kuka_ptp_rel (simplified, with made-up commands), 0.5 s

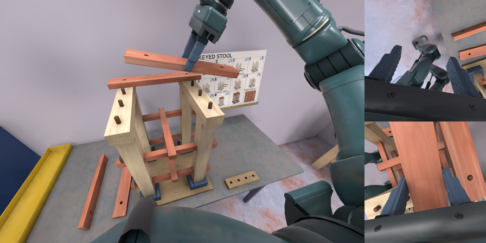R joints 107 40 -66 90 111 -99 -25, 465 -130 534, 15 41 -90, 99 -12 11, 52. L joints 93 117 -69 136 -74 107 75, 201 429 354, 0 0 -100, 81 -59 0, 71. Torso joints 394. Base. Head -15 41. Camera 111 -22 630, 73 -20 -65, -26 -97 0

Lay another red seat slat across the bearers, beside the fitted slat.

R: PTP_REL {A1 0.30, A2 -16.70, A3 -6.38, A4 -13.50, A5 -1.57, A6 -4.00, A7 -4.01}
R: GRIP(41.6)
L: PTP_REL {A1 -0.06, A2 0.08, A3 -0.21, A4 0.22, A5 -0.17, A6 -0.25, A7 0.08}
SET_torso({t1 1.6})
